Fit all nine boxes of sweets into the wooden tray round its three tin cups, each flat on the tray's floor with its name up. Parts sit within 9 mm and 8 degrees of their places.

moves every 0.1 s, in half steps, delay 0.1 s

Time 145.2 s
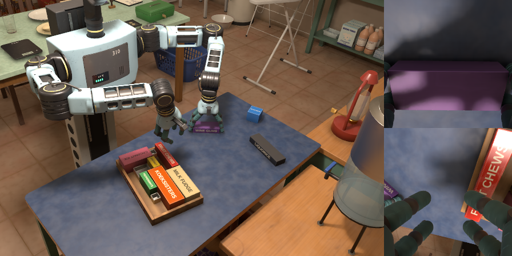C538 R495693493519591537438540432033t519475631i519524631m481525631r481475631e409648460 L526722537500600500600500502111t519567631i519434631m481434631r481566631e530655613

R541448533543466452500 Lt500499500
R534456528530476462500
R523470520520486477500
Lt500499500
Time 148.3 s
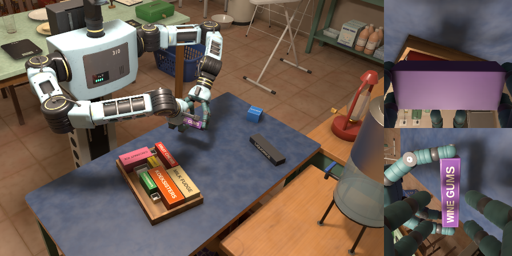C538 R503683499531571563468571437033t519475631i519525631m481525631r481475631e410656461 L509695511468571437589500455106t519562632i519439633m481439632r481561632e527656622

R509534527503502496500
R512540532
R513536531
R511528526
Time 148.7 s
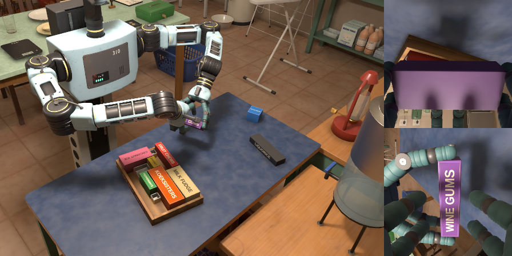C538 R505689504533570564469572438043t519470631i519529631m481530631r481471631e412659461 L509695511468571437589500455106t519562632i519439633m481439632r481561632e527656622

hold
hold
hold
R496500502
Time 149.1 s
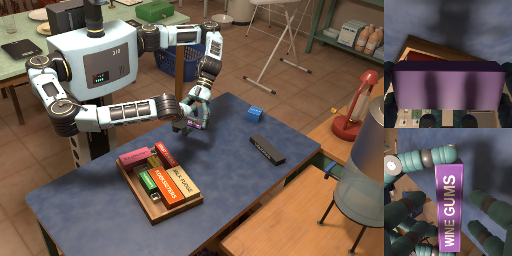C538 R507692506533570564469572438043t519470631i519530631m481530631r481471631e412660462 L509695511468571437589500455106t519562632i519439633m481439632r481561632e527656622

hold
hold
R497498499t500512500i500489500m500488500r500512500
hold
Rt500511500i500488500m500488500r500511500
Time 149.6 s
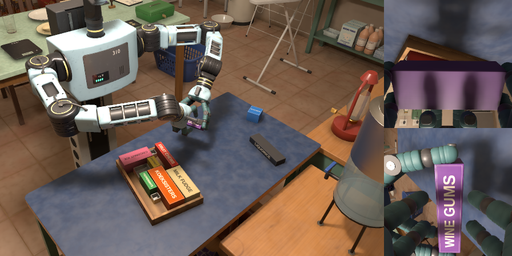C538 R507692506533570564469572438027t519479631i519523631m481522631r481478632e412660462 L509695511468571437589500455106t519562632i519439633m481439632r481561632e527656622

Rt500503499i500495499m500494498r500506498
Rt500506498i500490497m500489496r500511496
Rt500511495i500483493m500482492r500517492
Ri500482493m500481493r500518493
hold
Rm500482493
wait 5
R497496499
hold
hold
L498498501t500494502i500509503m500510503r500490503
L500496504t500499500i500501500m500501500r500499500
